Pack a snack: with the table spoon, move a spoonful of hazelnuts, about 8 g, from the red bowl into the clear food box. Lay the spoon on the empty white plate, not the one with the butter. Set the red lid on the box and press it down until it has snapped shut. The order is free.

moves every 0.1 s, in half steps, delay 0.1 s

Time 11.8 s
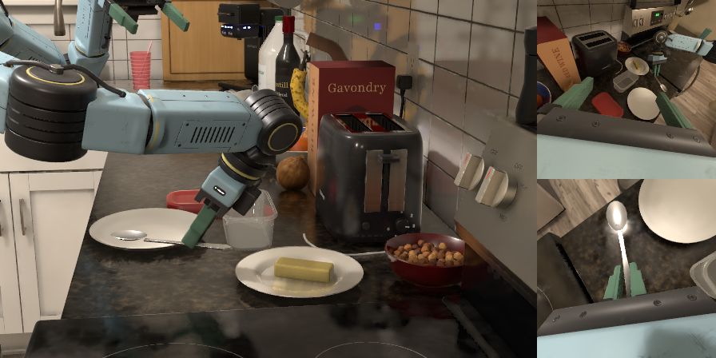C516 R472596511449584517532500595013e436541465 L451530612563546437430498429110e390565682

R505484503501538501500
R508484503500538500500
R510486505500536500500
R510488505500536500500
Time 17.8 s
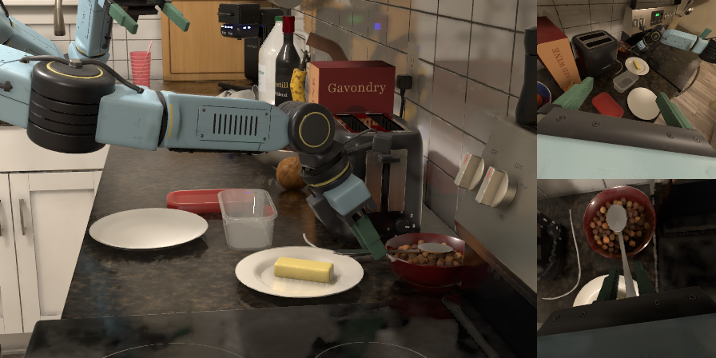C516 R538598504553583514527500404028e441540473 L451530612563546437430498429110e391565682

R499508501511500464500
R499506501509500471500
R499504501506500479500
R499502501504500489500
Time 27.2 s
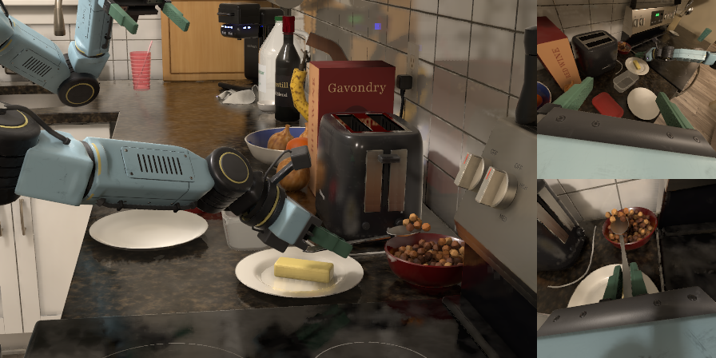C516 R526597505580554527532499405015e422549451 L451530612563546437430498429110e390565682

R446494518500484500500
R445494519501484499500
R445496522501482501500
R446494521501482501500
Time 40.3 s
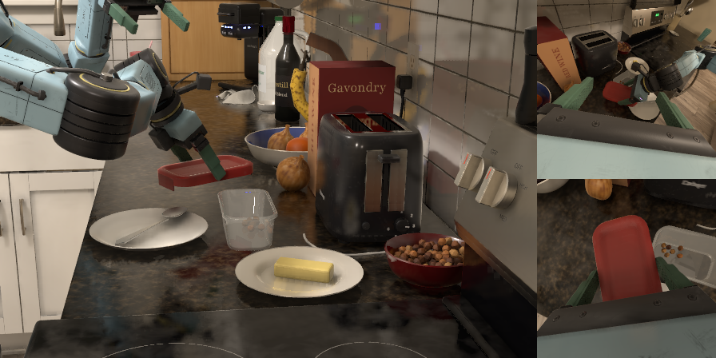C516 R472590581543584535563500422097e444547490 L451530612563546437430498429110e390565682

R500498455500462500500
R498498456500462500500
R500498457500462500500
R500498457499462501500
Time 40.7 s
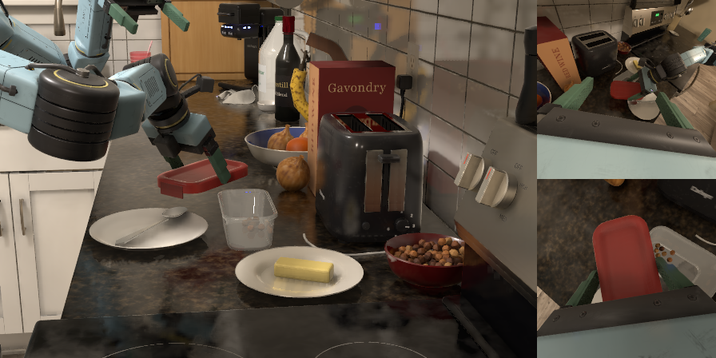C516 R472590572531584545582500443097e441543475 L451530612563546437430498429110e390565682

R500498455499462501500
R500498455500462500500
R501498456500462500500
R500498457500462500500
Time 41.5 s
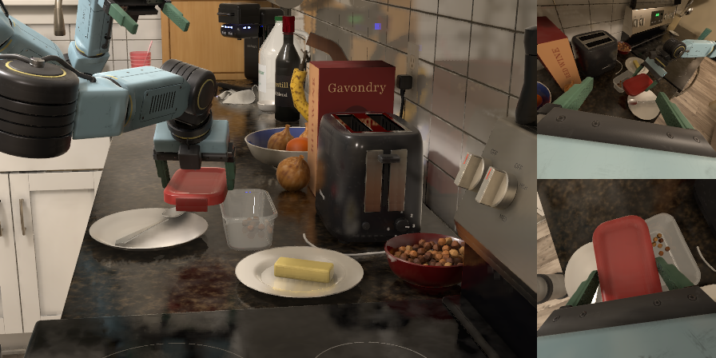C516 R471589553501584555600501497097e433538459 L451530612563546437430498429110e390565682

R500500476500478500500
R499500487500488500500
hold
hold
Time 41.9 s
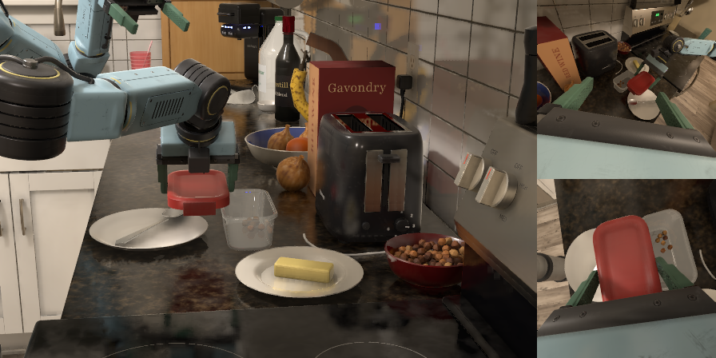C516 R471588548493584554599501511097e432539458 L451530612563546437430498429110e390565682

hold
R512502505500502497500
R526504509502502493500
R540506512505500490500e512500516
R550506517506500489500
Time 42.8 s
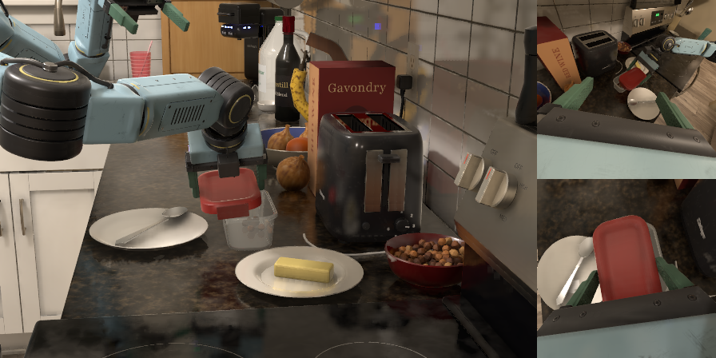C516 R485590553502580559599490511097e436541464 L451530612563546437430498429110e390565682

R517510504
R504514502501500499500
R499514501
R500510500
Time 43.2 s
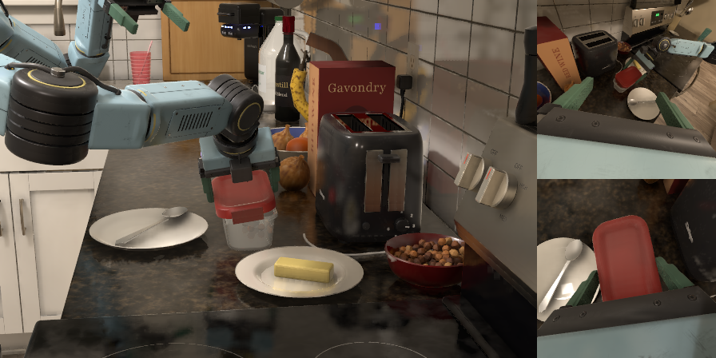C516 R489592554505579561599486510097e437542466 L451530612563546437430498429110e390565682

R501506501
R503502503
R505502506
R508500509499500501500
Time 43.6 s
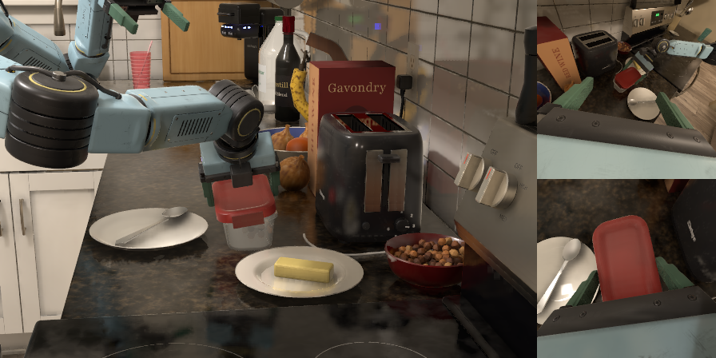C516 R490594555505579561599486510097e437543467 L451530612563546437430498429110e390565682

R508500512
R508502512497500503500
R504504507494500502500
R498502504493500501500
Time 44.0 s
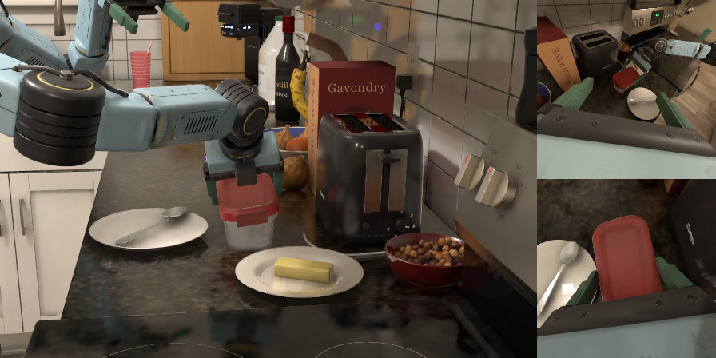C516 R491594557504580560599487510097e438543470 L451530612563546437430498429110e390565682

R499502501493500501500
R501504501493500501500
R504504502496500501500
R504502502498500504500
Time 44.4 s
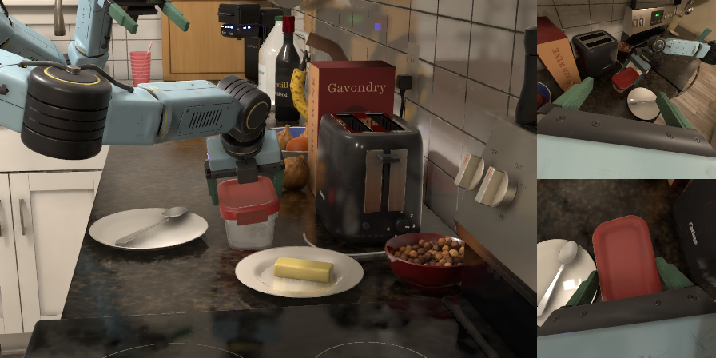C516 R491595558503583555599489511097e440542473 L451529612563546437430498429110e390565682

R506502500498500507500
R506502500498500510500
R506504500499500511500
R506506500499500511500
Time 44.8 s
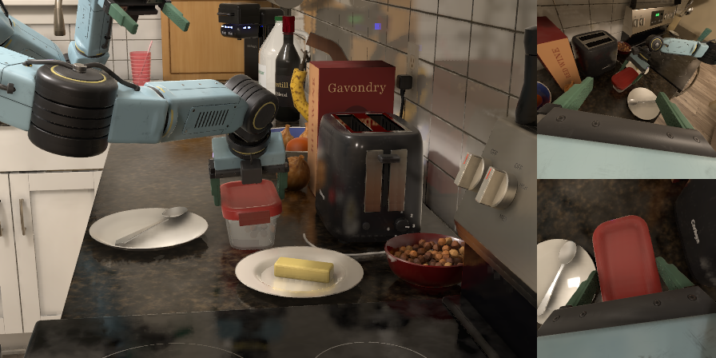C516 R492596558499584554599494511097e441542475 L451530612563546437430498429110e390565682

R503506500
R500506500500500503500
hold
R500502500
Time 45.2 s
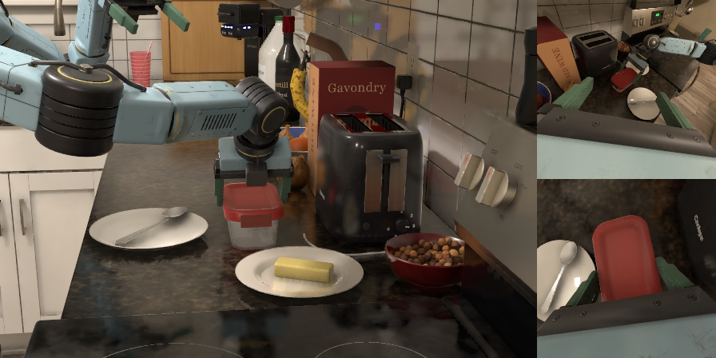C516 R493597558494584554599500511097e442543478 L451530612563546437430498429110e390565682

hold
hold
R500506500
R500512500
R500516500
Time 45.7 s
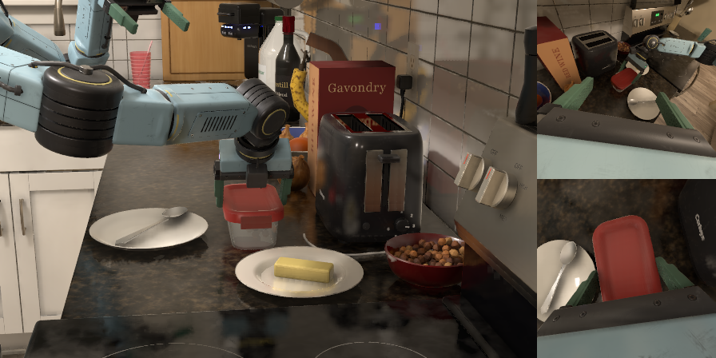C516 R493597558494584554599500511097e442543478 L451529612563546437430498429110e390565682

R500520500
R500522500
R500524500
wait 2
R500514500
R500504500
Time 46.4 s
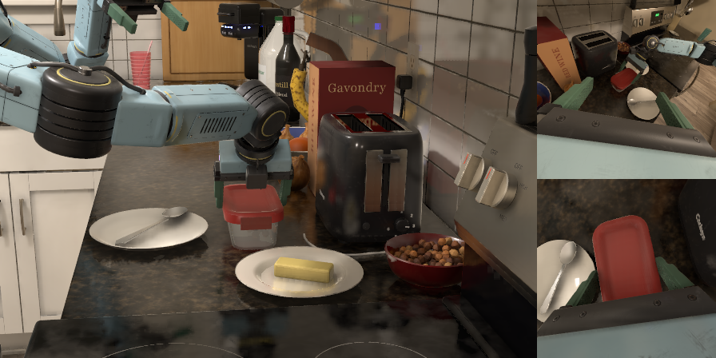C516 R493597558494584555599500511097e442543478 L450529612563546437430498429110e390565682

R500494500
R500486500
R500484500
hold
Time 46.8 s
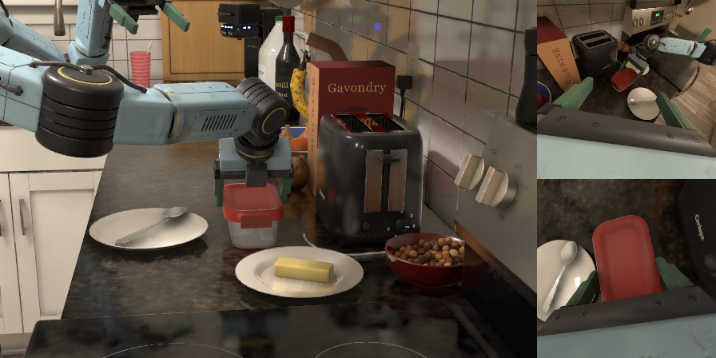C516 R493596558494584554599500511097e442542478 L451530612563546437430498429110e390565682

hold
hold
R500504500
R500510500
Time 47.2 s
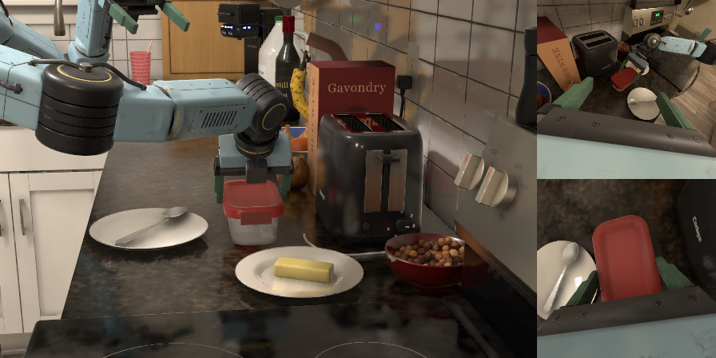C516 R493595558494584554599500511097e442542477 L451529612563546437430498429110e390565682

R500512500
R500508500
hold
R499502501500500500513
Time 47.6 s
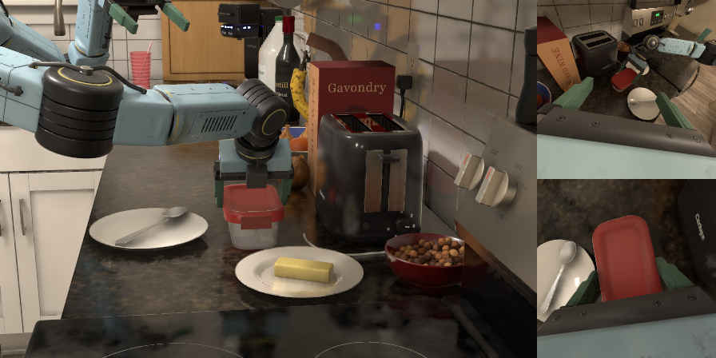C516 R493597558494584554599500511097e442543478 L451529612563546437430498429110e390565682

hold
R500500500
hold
R500496500
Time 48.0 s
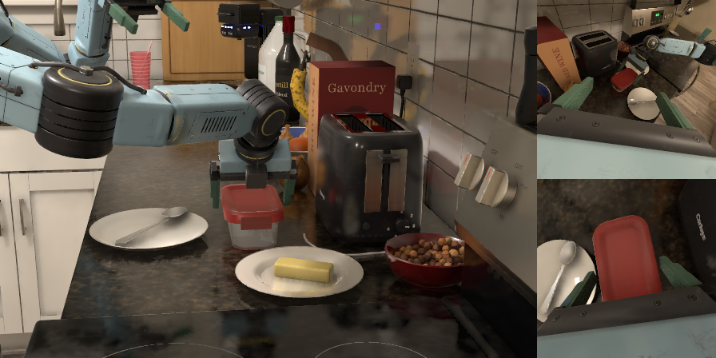C516 R493597558494584554599500511110e442543478 L451530612563546437430498429110e390565682

R500478500
R496454498
R479436492
R456432483
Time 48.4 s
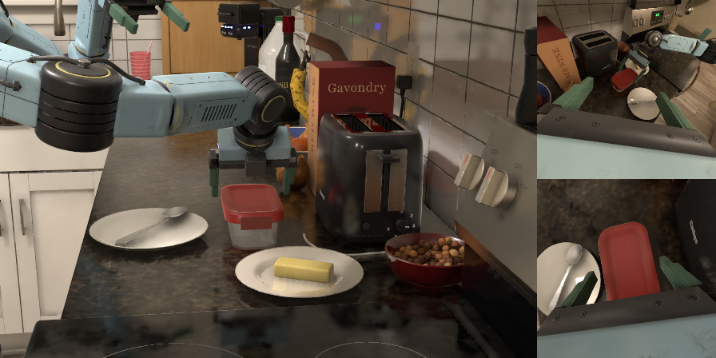C516 R492591558494584554599500511110e442541477 L451530612563546437430498429110e390565682

R432438472
R417450467e466470428
R425464470
R445476480
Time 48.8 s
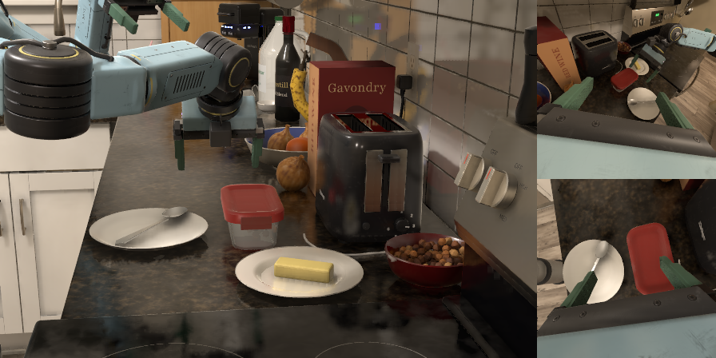C516 R476578551495584554599499511110e435533461 L451529612563546437430498429110e390565682

R471488491
hold
hold
hold
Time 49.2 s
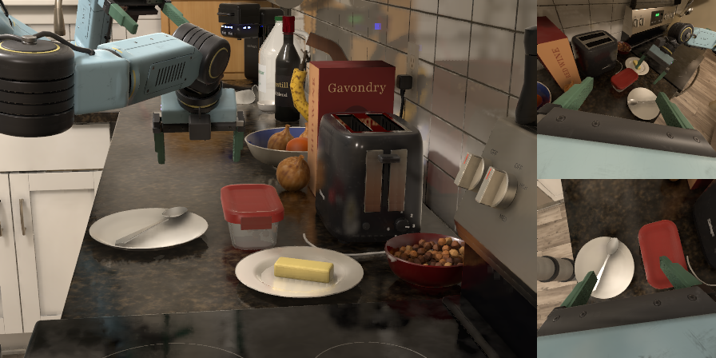C516 R472576550495584554599500511110e434532458 L451530612563546437430498429110e390565682

R500500500
hold
hold
hold
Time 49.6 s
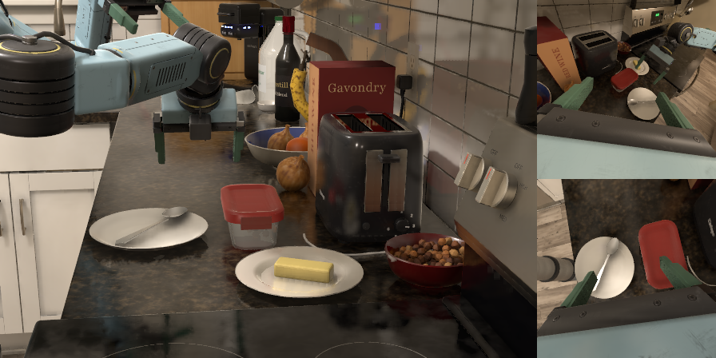C516 R472576550494584554599500511110e434532458 L451530612563546437430498429110e390565682

hold
hold
hold
hold
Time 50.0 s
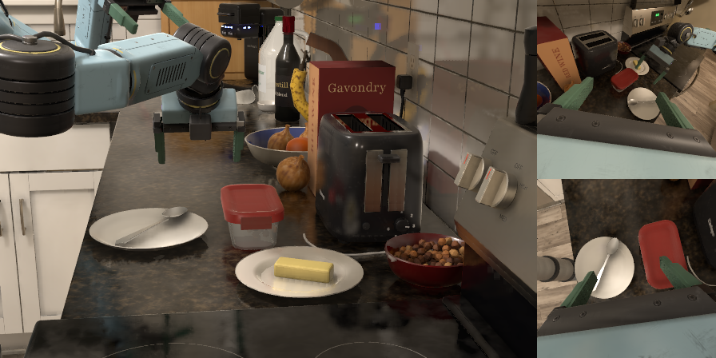C516 R472576550494584554599500511110e434532458 L451529612563546437430498429110e390565682

done
